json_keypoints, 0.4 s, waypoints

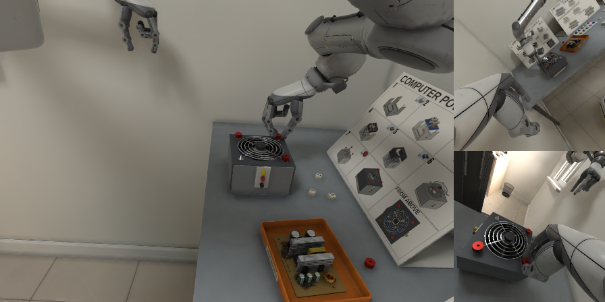R 621 -140 110, -2 2 -100, -45 89 3, 10, tips 16 36 134, 26 62 135, 6 60 134, -11 44 65. L 497 255 272, 0 0 -100, -56 83 0, 31, tips 13 -18 134, 16 -84 136, 7 -47 80, -11 -43 71. Base. Camera -1 -447 438, 69 52 -50, 63 -77 7
{"right": {"points": [623.5, -142.2, 230.1, 627.6, -152.8, 109.7, 614.4, -126.5, 110.5], "thumb": [16.1, 35.6, 133.9], "index": [25.7, 62.5, 134.9], "middle": [6.1, 60.0, 134.4], "ring": [-10.7, 43.7, 65.5]}, "left": {"points": [497.2, 255.7, 392.3, 482.8, 276.7, 272.2, 511.6, 234.0, 272.3], "thumb": [13.2, -17.8, 134.4], "index": [16.3, -84.1, 135.8], "middle": [6.9, -46.8, 79.9], "ring": [-10.8, -43.5, 71.4]}, "base": [0.0, 0.0, 0.000]}

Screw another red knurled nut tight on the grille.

{"right": {"points": [617.2, -145.2, 229.9, 615.5, -150.4, 109.6, 622.5, -131.7, 110.4], "thumb": [16.9, 46.1, 131.1], "index": [24.7, 56.6, 132.9], "middle": [6.3, 57.7, 133.1], "ring": [-10.8, 45.2, 61.1]}, "left": {"points": [497.3, 255.1, 392.0, 482.8, 276.4, 272.1, 511.5, 233.8, 272.0], "thumb": [13.1, -17.8, 134.5], "index": [16.3, -84.0, 135.8], "middle": [6.9, -47.0, 80.0], "ring": [-10.8, -43.6, 70.7]}, "base": [0.2, -0.1, 0.001]}
